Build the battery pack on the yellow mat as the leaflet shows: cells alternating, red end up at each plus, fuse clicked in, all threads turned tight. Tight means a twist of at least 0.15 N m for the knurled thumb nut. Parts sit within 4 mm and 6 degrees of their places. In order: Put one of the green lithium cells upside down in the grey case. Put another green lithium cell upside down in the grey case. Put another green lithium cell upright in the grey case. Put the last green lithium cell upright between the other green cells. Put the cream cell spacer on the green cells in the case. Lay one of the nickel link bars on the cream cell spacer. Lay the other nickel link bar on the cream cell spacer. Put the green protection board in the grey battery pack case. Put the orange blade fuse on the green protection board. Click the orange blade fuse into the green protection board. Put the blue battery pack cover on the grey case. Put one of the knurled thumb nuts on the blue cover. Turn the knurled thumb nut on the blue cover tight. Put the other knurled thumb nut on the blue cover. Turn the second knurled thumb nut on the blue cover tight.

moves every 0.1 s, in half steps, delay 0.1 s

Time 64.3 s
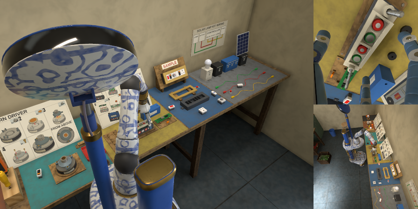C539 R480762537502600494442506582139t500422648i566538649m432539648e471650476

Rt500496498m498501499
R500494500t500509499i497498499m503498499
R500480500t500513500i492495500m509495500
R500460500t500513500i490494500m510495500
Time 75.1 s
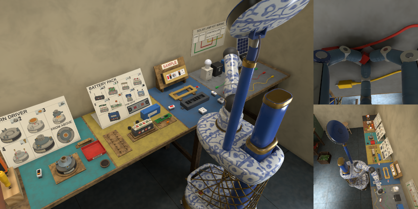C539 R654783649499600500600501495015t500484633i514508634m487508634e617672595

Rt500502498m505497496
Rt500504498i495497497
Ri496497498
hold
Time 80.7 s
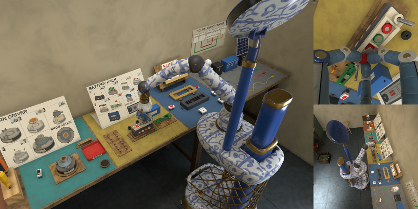C539 R482758537501600498432502573011t500484632i510506631m488508633e551653529

R495518510503452501500
R496520508501462502500i498499499m503496498
R499520503500480500500t500504498m503495497
R501516502500494500500
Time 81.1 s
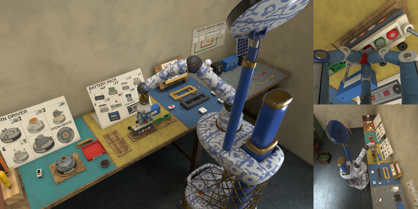C539 R481762539502600499412502548011t500484632i510506631m488508633e550655533

R500508500t500503498i500501500m502496498
hold
R500500500500500500500i501500500
hold
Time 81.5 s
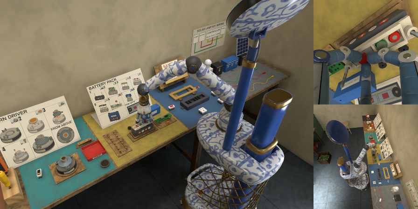C539 R482763539502600499412502547011t500484632i510506631m488508633e549656533

R501498502500502500500
R501498502500506500500
R501500504500508500500
hold
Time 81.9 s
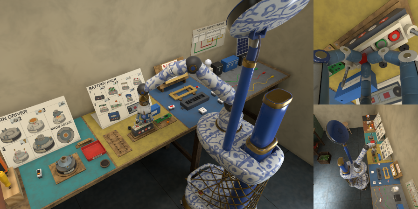C539 R482763539502600499414502550012t500484632i510506631m488508633e549656533

hold
hold
R501500502
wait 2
R501498502
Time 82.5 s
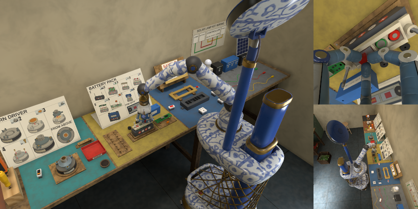C539 R482763539502600499414502551012t500484632i510506631m488508633e549656533

hold
hold
R500500500
Rt500501499m501498499
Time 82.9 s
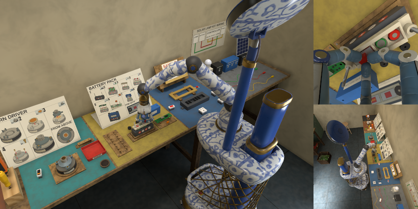C539 R482763539502600499414502551012t500484632i510506631m488508633e549656533

Rt500501500m501500500
Rt500499500i501501500m499501500
Rt500498500i502501500m498501500
Rt500497500i503502500m497501500
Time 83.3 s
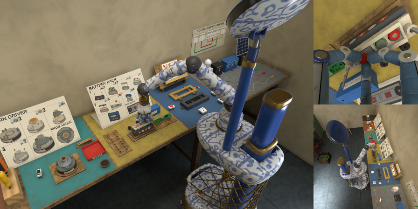C539 R482763539502600499414502551012t500484632i511506631m488508633e549656533

Rt500496500i505503500m495502500
Ri505503501m495502500
Rt500499500
hold
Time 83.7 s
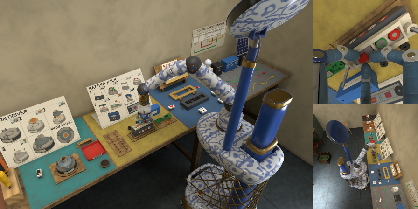C539 R482763539502600499414502551022t500479632i516509631m483510633e549656533

Ri501501501
Ri501501501
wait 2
R500494500500498500500
R500490500500496500500
R499498498500494500500
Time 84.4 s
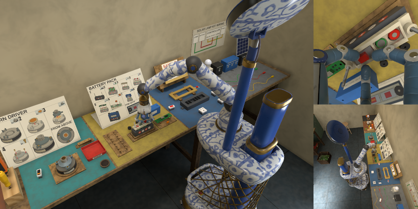C539 R482763539502600499413502550024t500480632i517510632m482510633e549656533

R499510498500494500500
hold
hold
hold
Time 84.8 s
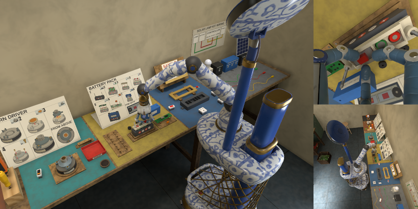C539 R481764539502600499412502547024t500480632i517510632m482510633e549656533

Rt500505500i496498500m505497499
hold
Ri496498500m505497500
Rt500499500i496497500m504498500
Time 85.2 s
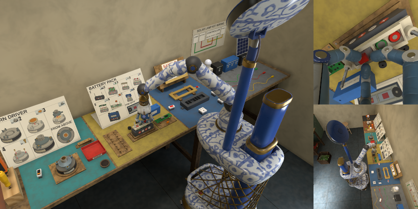C539 R482764539502600499412502547017t500484632i514508633m486508632e549656533

Ri496497500m504498500
Ri496497500m504497500
Ri495498500m504497500
Ri495498500m500499500
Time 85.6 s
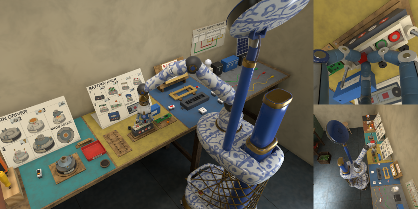C539 R481764539502600499412502547011t500482633i509505633m490506633e549656533

Ri495498500m499500499
Rt500503499i498499498m503498497
Rt500504498m505497497
Ri500499498m504497498
